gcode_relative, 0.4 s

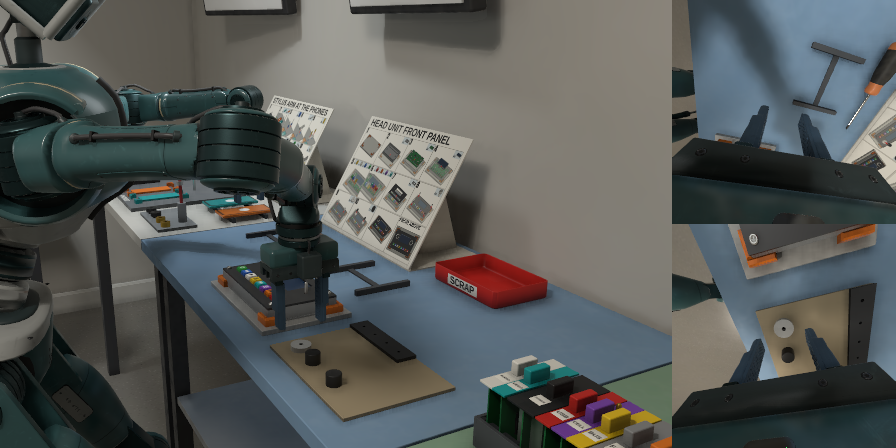R 400 -176 61, 0 1 -100, 98 21 0, 58. L 403 351 130, 0 1 -100, 97 25 0, 43. Base. Camera 179 -1195 507, 25 93 -27, 96 -26 0

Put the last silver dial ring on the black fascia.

T1 G91 G1 X-0.1 Y0.6 Z-12.8
